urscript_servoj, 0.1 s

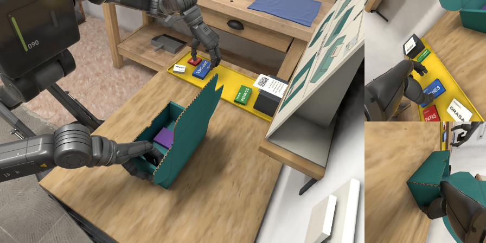R joints 75 48 -72 98 75 -43 -59, 602 -147 28, 68 -4 -73, -1 100 -7, 5, tips 12 40 122, 20 59 125, 4 59 124, -12 58 122, -28 60 109. L joints 48 55 -24 116 49 -88 29, 509 314 70, 4 5 -100, -100 8 -3, 62, tips 15 -8 125, 24 -86 126, 6 -85 125, -10 -40 66, -22 -39 60. Torso joints 219. Base. Camera 788 -374 611, -28 57 -77, 86 51 7
servoj([1.3112, 0.8338, -1.2558, 1.7139, 1.3092, -0.7419, -1.0250]) # right
rq_move(243) # right
set_thumb([0.012, 0.040, 0.122]) # right
set_index([0.020, 0.059, 0.125]) # right
set_middle([0.004, 0.059, 0.124]) # right
set_ring([-0.012, 0.058, 0.122]) # right
set_little([-0.028, 0.060, 0.109]) # right
servoj([0.8294, 0.9549, -0.4253, 2.0191, 0.8634, -1.5430, 0.5145]) # left
rq_move(91) # left
set_thumb([0.015, -0.008, 0.125]) # left
set_index([0.024, -0.086, 0.126]) # left
set_middle([0.006, -0.085, 0.125]) # left
set_ring([-0.010, -0.040, 0.066]) # left
set_little([-0.022, -0.039, 0.060]) # left
set_torso([0.219])
set_base([0.000, 0.000, 0.0000])

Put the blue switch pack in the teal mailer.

servoj([1.3114, 0.8328, -1.2563, 1.7123, 1.3088, -0.7423, -1.0259]) # right
rq_move(254) # right
set_thumb([0.013, 0.057, 0.115]) # right
set_index([0.020, 0.048, 0.121]) # right
set_middle([0.004, 0.054, 0.122]) # right
set_ring([-0.012, 0.055, 0.120]) # right
servoj([0.7823, 0.9970, -0.3971, 2.0346, 0.8271, -1.5537, 0.6006]) # left
rq_move(90) # left
set_ring([-0.010, -0.040, 0.067]) # left
set_little([-0.021, -0.039, 0.059]) # left
set_base([0.000, 0.000, 0.0005])
